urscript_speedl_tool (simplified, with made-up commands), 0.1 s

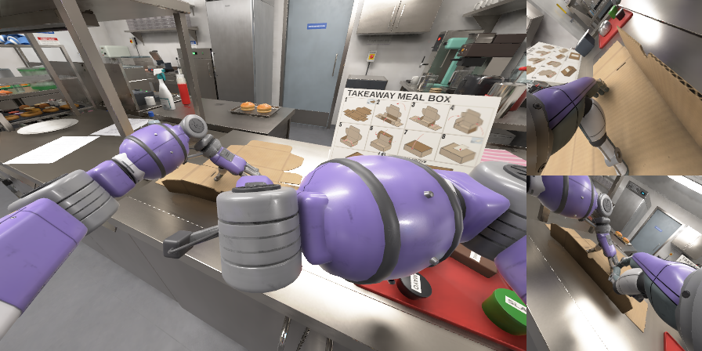R -27 278 250, -2 96 30, -5 -30 95, 0, tips 33 78 94, 29 109 122, 5 40 64, -10 37 58. L -88 373 463, 7 98 17, -97 3 25, 96, tips 6 31 111, 20 -123 112, 3 -124 113, -13 -125 110. Base. Head 13 36. Camera 1271, 0 58 81, 100 0 0

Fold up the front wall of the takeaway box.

right: speedl(in_tool([-0.003, 0.001, -0.005, 0.00, 0.00, 0.00]), a=5)
right: rq_move(255)
right: set_thumb([0.000, 0.000, 0.000])
right: set_index([0.000, 0.000, 0.000])
right: set_middle([0.000, 0.000, 0.000])
right: set_ring([0.000, 0.000, 0.000])
left: speedl(in_tool([0.000, 0.000, 0.000, 0.00, 0.00, 0.00]), a=5)
left: rq_move(0)
left: set_thumb([0.000, 0.000, 0.000])
left: set_index([0.000, 0.000, 0.000])
left: set_middle([0.000, 0.000, 0.000])
left: set_ring([0.000, 0.000, 0.000])
set_base([0.000, 0.000, 0.00])
set_head([0.00, 0.00])
